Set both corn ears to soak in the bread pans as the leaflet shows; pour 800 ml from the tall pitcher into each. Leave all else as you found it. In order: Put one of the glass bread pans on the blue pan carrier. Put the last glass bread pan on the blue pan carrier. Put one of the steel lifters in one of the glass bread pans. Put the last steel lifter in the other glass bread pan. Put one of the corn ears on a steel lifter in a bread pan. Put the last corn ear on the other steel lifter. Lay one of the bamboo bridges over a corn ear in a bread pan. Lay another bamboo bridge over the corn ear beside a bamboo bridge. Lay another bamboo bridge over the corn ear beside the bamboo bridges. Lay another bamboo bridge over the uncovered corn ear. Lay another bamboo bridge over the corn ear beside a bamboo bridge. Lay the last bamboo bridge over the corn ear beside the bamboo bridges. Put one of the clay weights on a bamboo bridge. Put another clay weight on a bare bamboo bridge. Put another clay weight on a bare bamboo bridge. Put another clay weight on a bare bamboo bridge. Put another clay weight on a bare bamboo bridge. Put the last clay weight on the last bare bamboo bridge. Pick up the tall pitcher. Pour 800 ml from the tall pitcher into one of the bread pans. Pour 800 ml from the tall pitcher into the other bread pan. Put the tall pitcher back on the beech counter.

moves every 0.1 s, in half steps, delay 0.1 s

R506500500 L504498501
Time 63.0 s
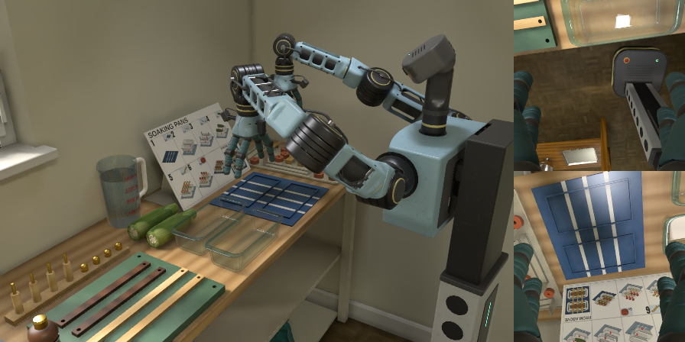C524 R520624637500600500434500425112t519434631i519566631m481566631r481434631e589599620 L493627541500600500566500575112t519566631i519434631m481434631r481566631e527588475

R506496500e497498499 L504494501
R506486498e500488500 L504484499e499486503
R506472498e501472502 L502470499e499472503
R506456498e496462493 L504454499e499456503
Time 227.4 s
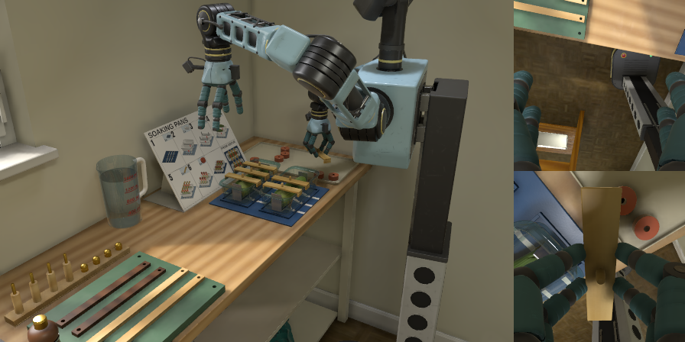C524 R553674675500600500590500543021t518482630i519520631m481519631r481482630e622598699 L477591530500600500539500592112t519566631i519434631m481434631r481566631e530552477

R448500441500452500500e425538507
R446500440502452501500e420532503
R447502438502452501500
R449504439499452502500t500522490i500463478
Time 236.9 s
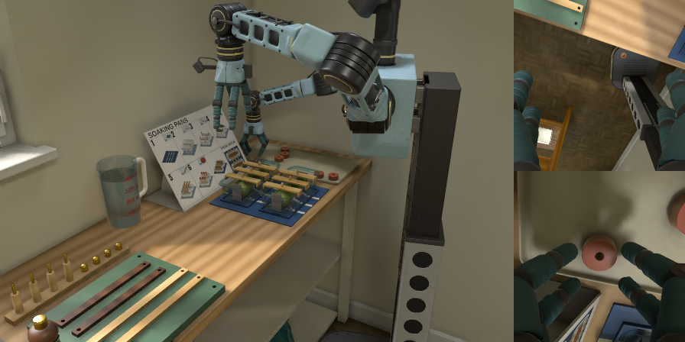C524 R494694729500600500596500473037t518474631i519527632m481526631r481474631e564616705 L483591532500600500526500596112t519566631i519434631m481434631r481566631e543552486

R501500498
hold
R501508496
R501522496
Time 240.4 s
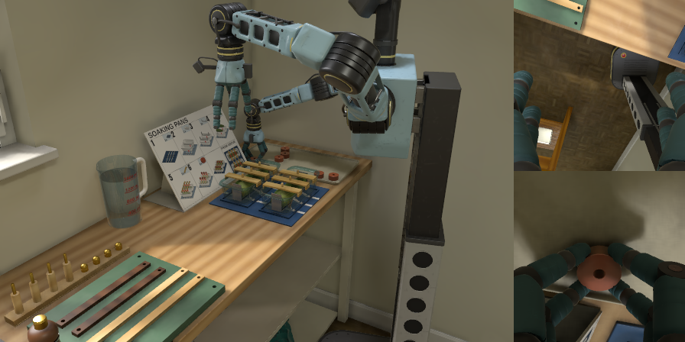C524 R494702729500600500596500473014t519485630i519515630m481515630r481485630e561620702 L483591532500600500526500596112t519566631i519434631m481434631r481566631e543552486

R501406498
R502386494500498500500t499511496i501482492m501482492r501518492
R501384477500490500500t499513494i501479490m501479490r501521490
R497400453498478499500t499515493i501477488m501477488r501523488
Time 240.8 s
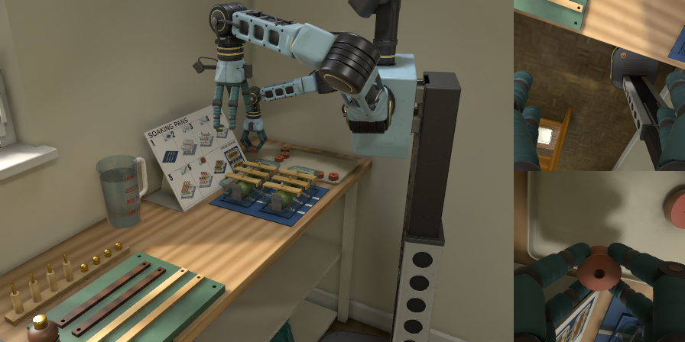C524 R494687728500600501596501474013t519485630i519515630m481515630r481485630e566615707 L483591532500600500526500596112t519566631i519434631m481434631r481566631e543552486

R493434427498466499500i501476488m501476487r501524488
R490464409498458499500t500516493i501475487m501475486r501524487
R489486397498452499500i501474487m501474486r501525487
R489494394498452499500m501474486
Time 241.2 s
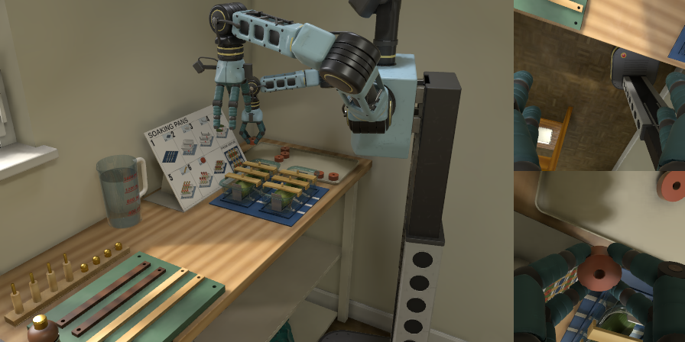C524 R493676716500600500600500493013t519486630i519514630m481515630r481485630e569610710 L483591532500600500526500596112t519566631i519434631m481434631r481566631e543552486

R489496394500452500500m501474486
R489496394500452500500i501474487m501474486r501526487
R489496394498450499500t499511496i501482492m501482492r501518492
R489496394497450500500t499510496i501483492m501483492r501517492
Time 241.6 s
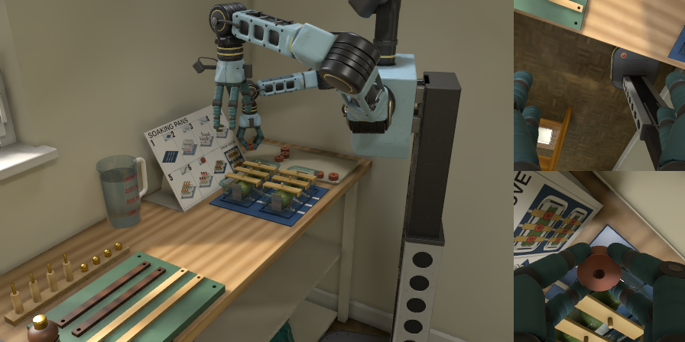C524 R490676699500600501598500521013t519486630i519514630m481515630r481485630e566611709 L483591532500600500526500596112t519566631i519434631m481434631r481566631e543552486

R489496394497450500500i501483492m501483492r501517492
R488496396499452502500i501483493m501482492r501517493
R489496397500452500500i501482492m501482491r501518492
R491496396500452500500
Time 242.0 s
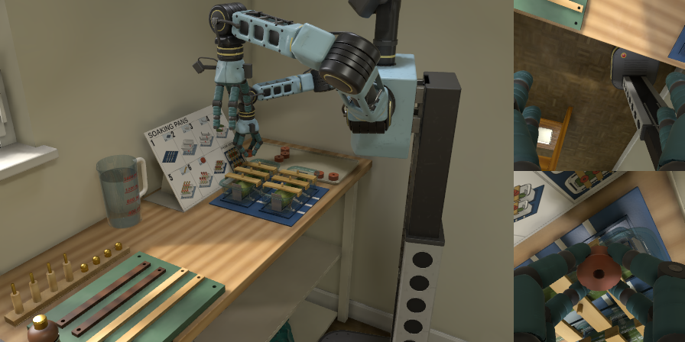C524 R488675681500600500588500548013t519485630i519515630m481515630r481485630e562613705 L483591532500600500526500596112t519566631i519434631m481434631r481566631e543552486

R491496396500452500500
R491496396499452502500
R489496397499452502500
R490498400498452499500
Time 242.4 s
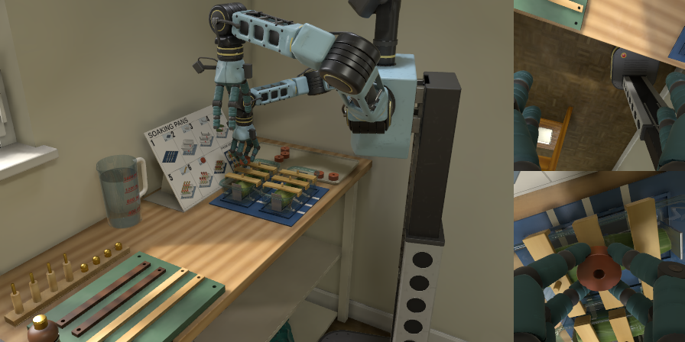C524 R486675664500600500571500571013t519485630i519515630m481515630r481485630e555614700 L483591532500600500526500596112t519566631i519434631m481434631r481566631e543552486

R491498414498458499500t499511496i501482492m501481492r501519492
R494496432500468500500i501482492m501481491r501519491
R499498457499480502500i501482492m501481491r501519491
R501498480i501482492m501481491r501518492
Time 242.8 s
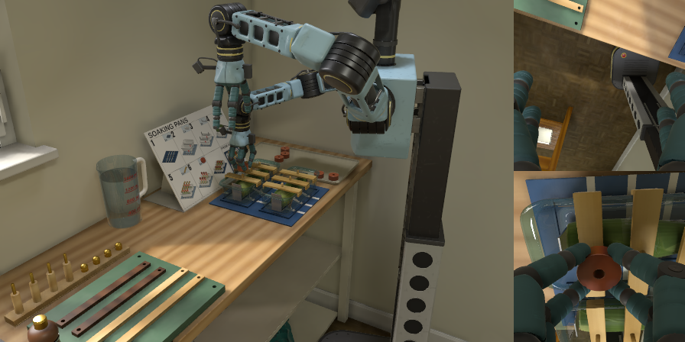C524 R484675649500600500553500585013t519485630i519515630m481515630r481485630e548615693 L483591532500600500526500596112t519566631i519434631m481434631r481566631e543552486

Ri501482492m501482491r501518492
Ri501482493m501482492r501518492
Ri501483493m501482492r501518492
Ri501483493m501482492r501518492
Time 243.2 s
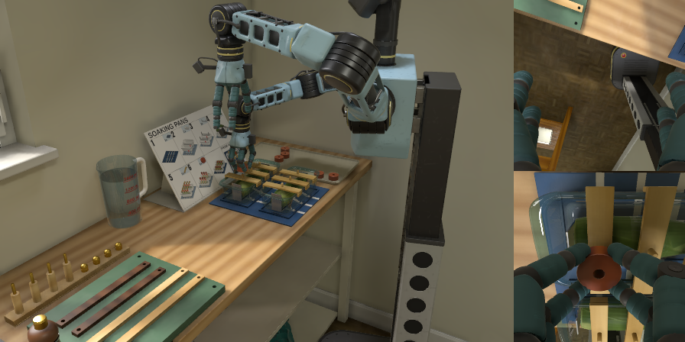C524 R484675648500600500550500586013t519485630i519515630m481515630r481485630e547615692 L483591532500600500526500596112t519566631i519434631m481434631r481566631e543552486

Ri501483493m501482492r501518493
Ri501483493m501482492r501518493
R503500503i501483493m501482492r501517493
Ri501483493m501482492r501517492
Rt499510496i501483493m501483492r501517492
Ri501483493m501483492r501517492
Ri501483493m501483492r501517492
Ri501483493m501482492r501517493
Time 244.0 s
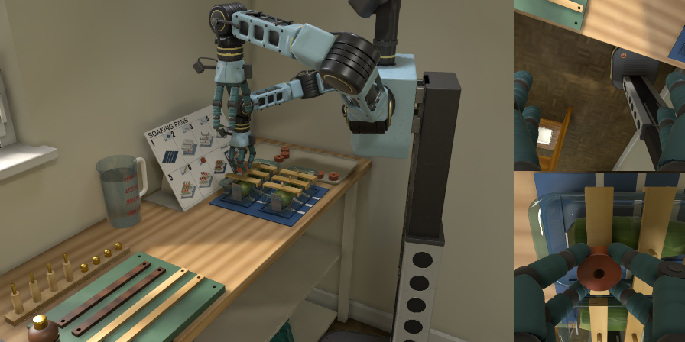C524 R484675648500600500550500586014t519485630i519515630m481515630r481485630e547615692 L483591532500600500526500596112t519566631i519434631m481434631r481566631e543552486

Rt499511496i501483493m501482492r501517493
R502504501i501483493m501482492r501518493
R502514501i501483493m501482492r501518493
R502522501i501483493m501482492r501518492
R503526500i501483493m501482492r501517492
R503524500i501483493m501483492r501517492
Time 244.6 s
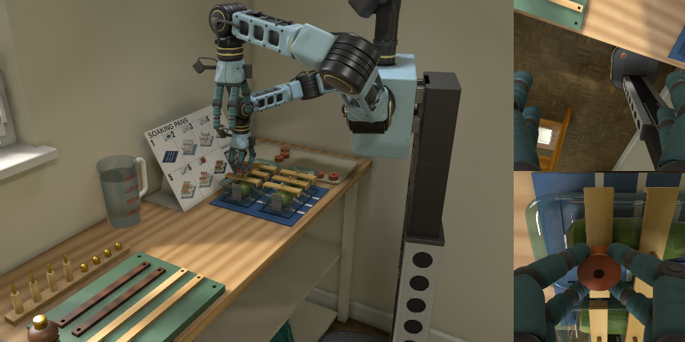C524 R484677648500600500550500586014t518485630i519515630m481515630r481485630e547615692 L483591532500600500526500596112t519566631i519434631m481434631r481566631e543552486

R503524500t500510496i501484493m501483492r501517492
R504518501i502484493m501483492r501517493
R504512501i502484493m501483492r501517493
Ri502483493m501482492r501517492
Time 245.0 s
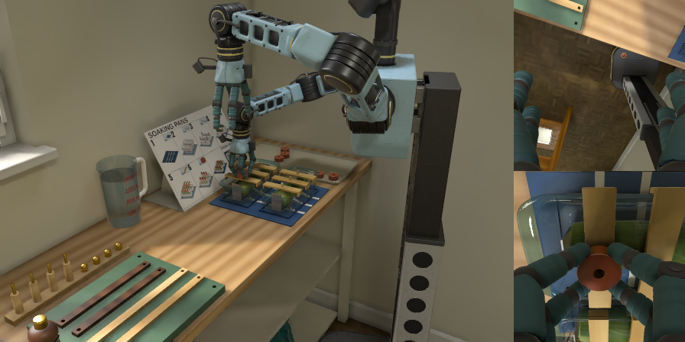C524 R484681648500600500550500586014t519485630i519515630m481515630r481485630e547617691 L483591532500600500526500596112t519566631i519434631m481434631r481566631e543552486

Ri502483493m502482492r502517492
Ri502483493m502482492r502517492
R502498501i502483493m502482492r502517492
Rt499508497i501487495m501487494r501513495
Rt500503499i500496498m500495498r500505498
Rt500499500i500501500m500501500r500499500
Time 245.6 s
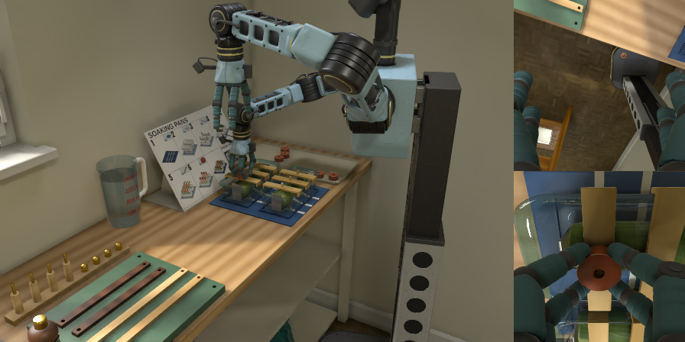C524 R484682648500600500550500586014t519485630i519515630m481515630r481485630e547617691 L483591532500600500526500596112t519566631i519434631m481434631r481566631e543552486

Rt500497500i500503500m500503500r500497500
Rt500495500i500504500m500505500r500495500
Rt500491500i500510500m500509500r500491500
R503500500501500498500t500491501i500511501m500509501r500490501
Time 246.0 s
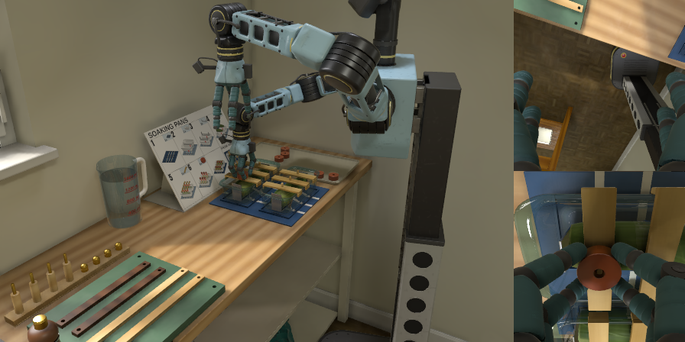C524 R484682648500600500550500586022t519481630i519519630m481519630r481481630e547617691 L483591532500600500526500596112t519566631i519434631m481434631r481566631e543552486

Rt500495501i500506501m500505501r500494501
R502496501r500498501
R503476503
R505456507
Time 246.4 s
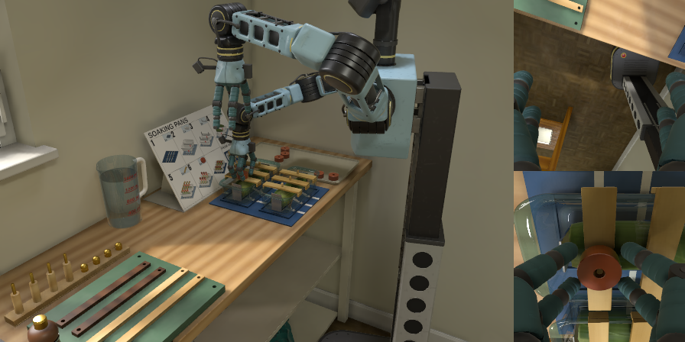C524 R484682648501600500550499586036t519474631i519527631m481526631r481474631e547617690 L483591532500600500526500596112t519566631i519434631m481434631r481566631e543552486

R514450530
R527456559
R538474592
R547490612i500499500
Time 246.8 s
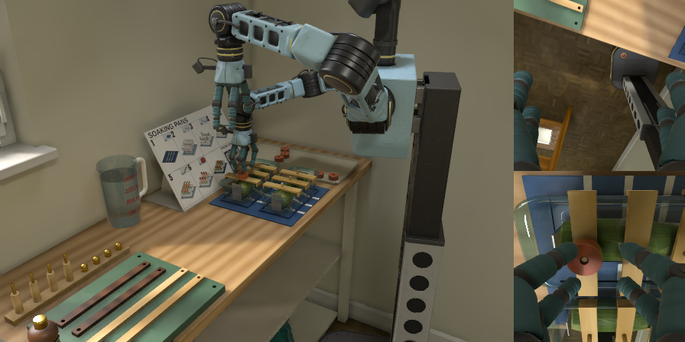C524 R486674654500600500551500586036t519474631i519526631m481526631r481474631e549614695 L483591531500600500526500596112t519566631i519434631m481434631r481566631e543552486

R552502625
R553504627
R554504626
R554504626
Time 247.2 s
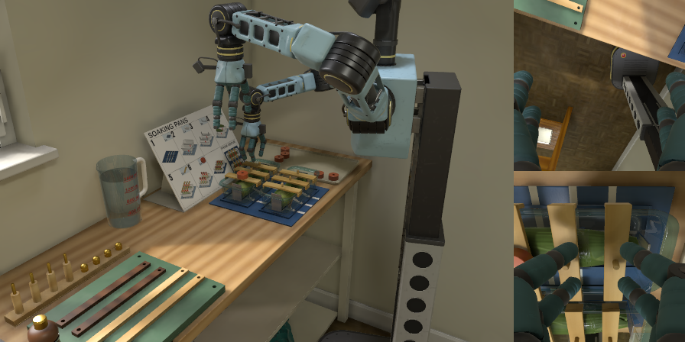C524 R494674674500600500550500586035t519474631i519526631m481526631r481474631e562612706 L483591532500600500526500596112t519566631i519434631m481434631r481566631e543552486

R554506626
R554506626t500501500i500498500m500498500r500502500
R553504627i500499500m500499500r500501500
R552504627
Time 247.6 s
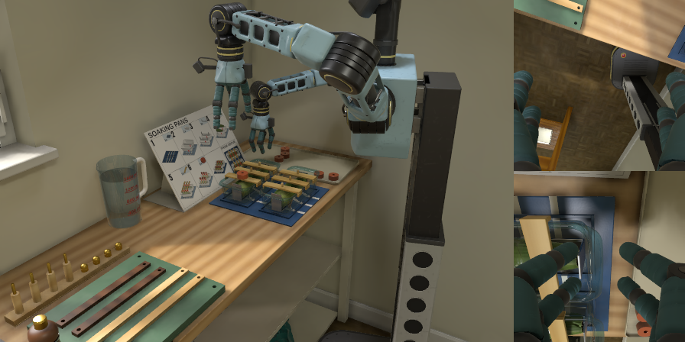C524 R503675696500600500550500586034t519474631i519525631m481525631r481475631e575609713 L483591532500600500526500596112t519566631i519434631m481434631r481566631e543552486

R554504626
R554504626
R554504626
R551504626r500501500
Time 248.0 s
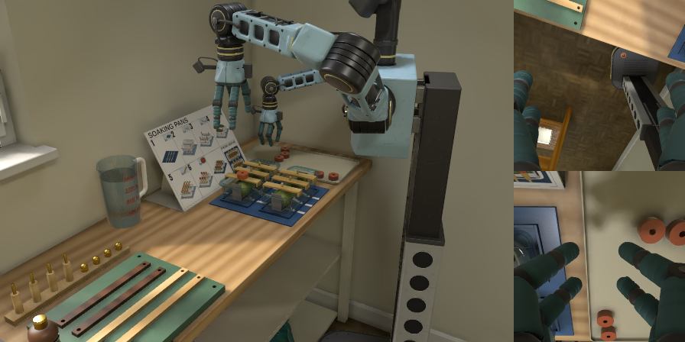C524 R512676717501600500550500586033t519475631i519525631m481525631r481475631e585606717 L483591532500600500526500596112t519566631i519434631m481434631r481566631e543552486

R552506625
R554506626
R554510626
R552518622
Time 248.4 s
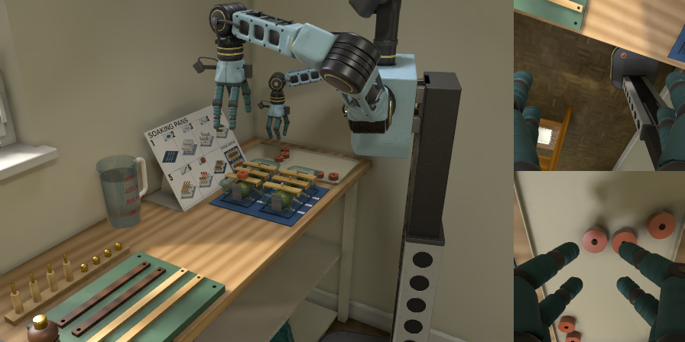C524 R520677739501600500550500586033t519475631i519525631m481525631r481476631e591604718 L483591532500600500526500596112t519566631i519434631m481434631r481566631e543552486

R546542607
R537564586
R525576555503502500500
R512572526e468526489
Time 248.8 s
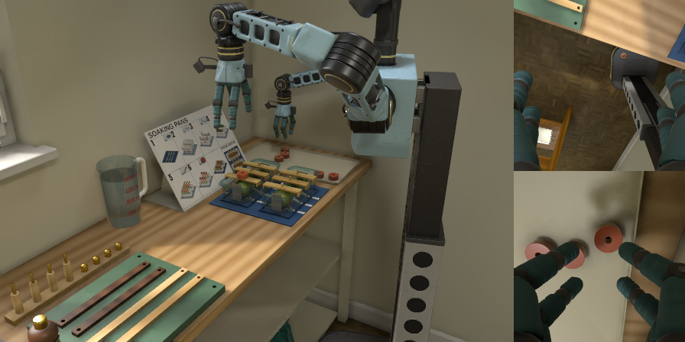C524 R527685756501600499551500586033t519475631i519525631m481525631r481476631e589606717 L484591532500600500526500596112t519566631i519434631m481434631r481566631e543552486

R505550507
hold
hold
hold
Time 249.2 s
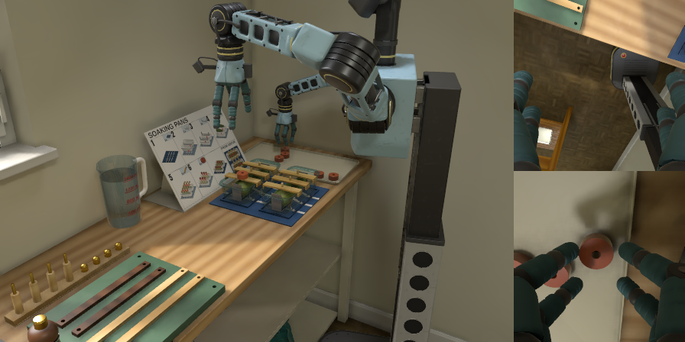C524 R528693759501600500551500586033t519475631i519525631m481525631r481476631e585610716 L483591532500600500526500596112t519566631i519434631m481434631r481566631e543552486

hold
hold
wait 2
R499498494
R499498494
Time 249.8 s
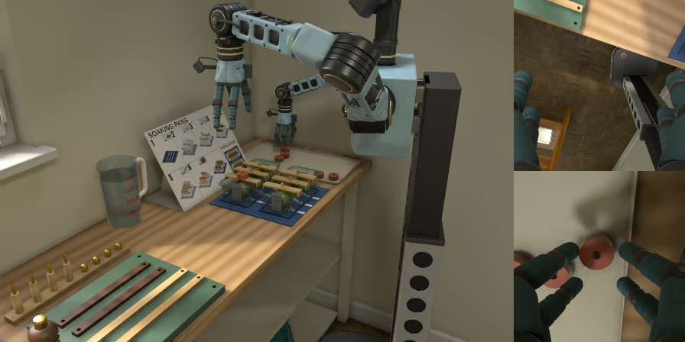C524 R528693758501600500551499586033t519475631i519525631m481525631r481476631e585610716 L483591532500600500526500596112t519566631i519434631m481434631r481566631e543552486

hold
hold
R500512497
R501526498499498502500
R503534497
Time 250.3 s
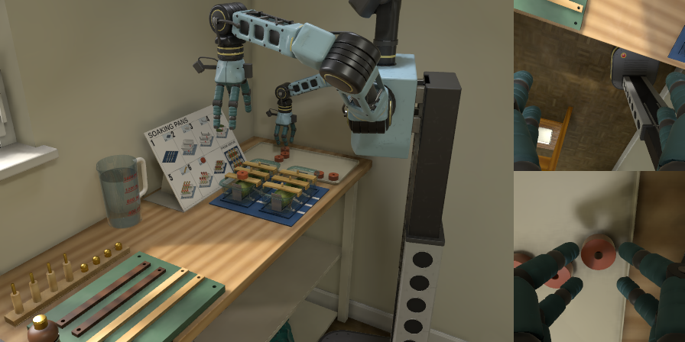C524 R528693758501600500551499586033t519475631i519525631m481525631r481476631e585610716 L483591532500600500526500596112t519566631i519434631m481434631r481566631e543552486

R501532498
R501530498
R503528497
R503518497
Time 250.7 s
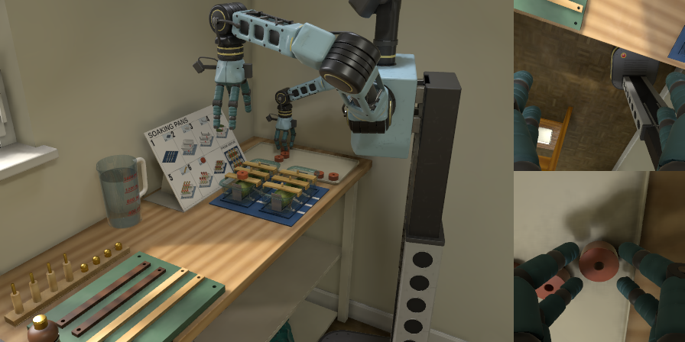C524 R528699758500600500550500586033t519475631i519525631m481525631r481476631e582613714 L483591532500600500526500596112t519566631i519434631m481434631r481566631e543552486

hold
hold
Rt500505500i500494500m500495500r500505500
hold
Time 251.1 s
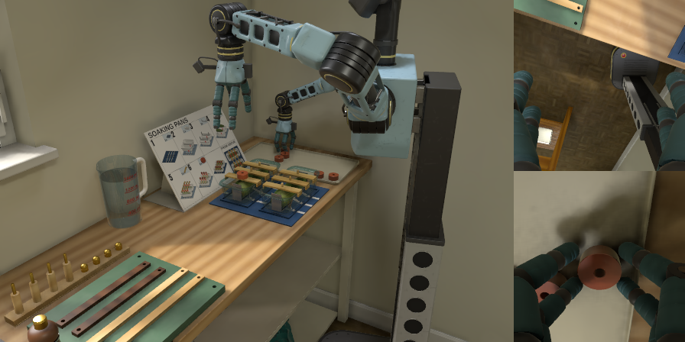C524 R528702758500600500550500586033t519475631i519525631m481525631r481476631e581614714 L483591532500600500526500596112t519566631i519434631m481434631r481566631e543552486

Rt500505500i500494500m500495500r500505500
Rt500505500i500494500m500495500r500505500
Rt500505500m500495500r500505500
Rt500502499i500496499m500497499r500504499
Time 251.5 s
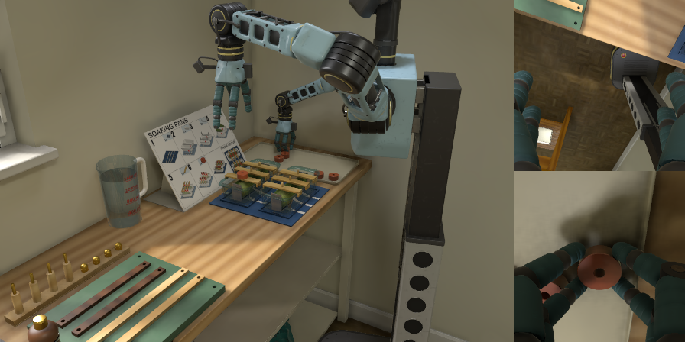C524 R528702758500600500550500586021t519481631i519518631m481519631r481481631e581614714 L483591532500600500526500596112t519566631i519434631m481434631r481566631e543552486

Rt500508497i500485494m500486495r500515494
Rt500514494i500476489m500477490r500523489
Rt499515494i500476488m500477489r500524488
Rt499514494r500524488
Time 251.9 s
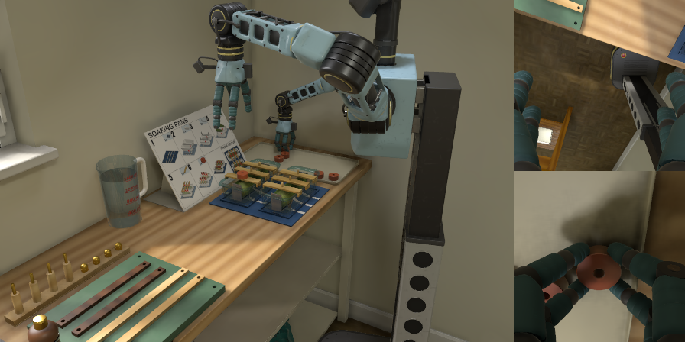C524 R528702758500600500550500586013t519485630i519514631m481515630r481484631e581614714 L483591532500600500526500596112t519566631i519434631m481434631r481566631e543552486

R501498498r500523489
Rt500513494i500479489
hold
hold
R501474498t499508497i500484493m500486494r500517493
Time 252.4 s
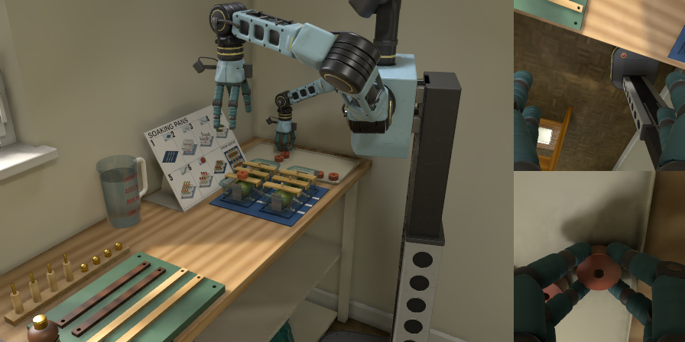C524 R528702758500600500550500586012t520486630i519514630m481515630r481484630e581614713 L483591532500600500526500596112t519566631i519434631m481434631r481566631e543552486

R501446498m500485494
R501410496i500483492m500485493r500518492
R496388489t499509496m500484493
R480386471t499511495i500480490m500481491r500521490
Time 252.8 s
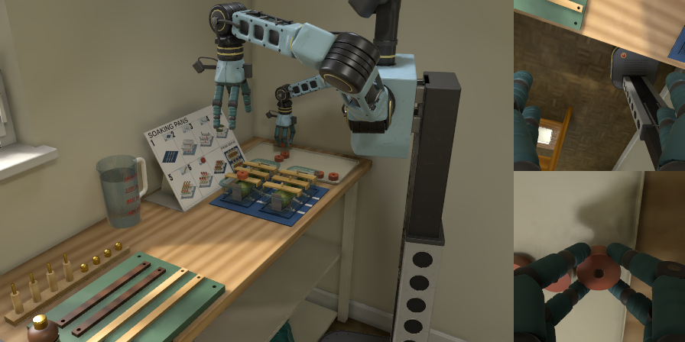C524 R527692758500600500550500586013t519485630i519514630m481515630r481484630e585611715 L483591532500600500526500596112t519566631i519434631m481434631r481566631e543552486

R460400445t499513494i500478488m500478489r500524488
R440430422t500516493i500474485m500474486r500528485
R428458406t500517493i500473485m500473486r500529485
R422480393i500472485m500473485r500529484
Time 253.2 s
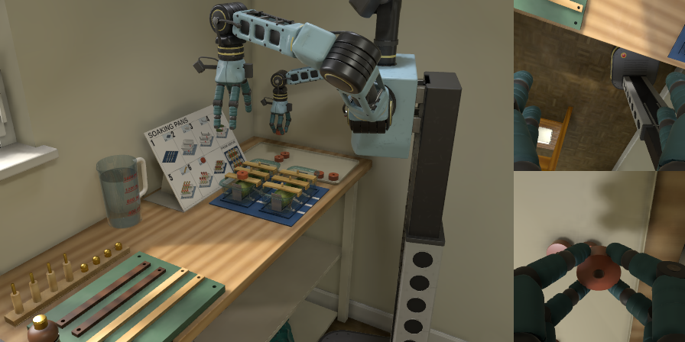C524 R520677749500600500550500586012t519485629i519513630m481515630r481485630e589604717 L484591532500600500526500596112t519566631i519434631m481434631r481566631e543552486

R426490386
R433494381
R441496377t499511496i500480491m500481491r500521490
R445498376t499509496i500482491m500483492r500519491
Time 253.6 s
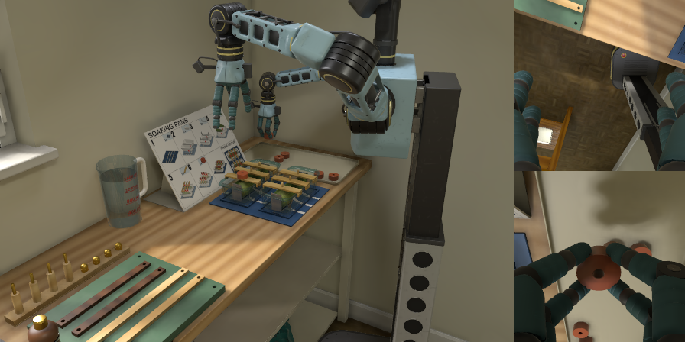C524 R508676730500600500551500586012t519486629i519513630m481515630r481485630e583606716 L483591532500600500526500596112t519566631i519434631m481434631r481566631e543552486

R449498374i500482492e453508484
R456496372
R460496370
R466496370t499511496i500481491m500481491r500521490
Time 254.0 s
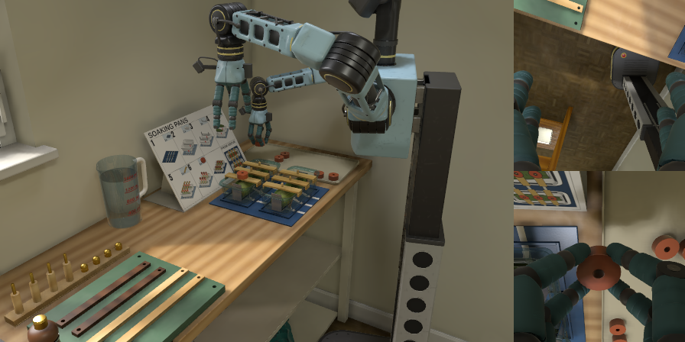C524 R499676709500600500550500586012t519485629i519514630m481515630r481484630e576607714 L483591532500600500526500596112t519566631i519434631m481434631r481566631e543552486

R470496368
R477496369i500480490r500522490
R481496367499502502500
R487498366
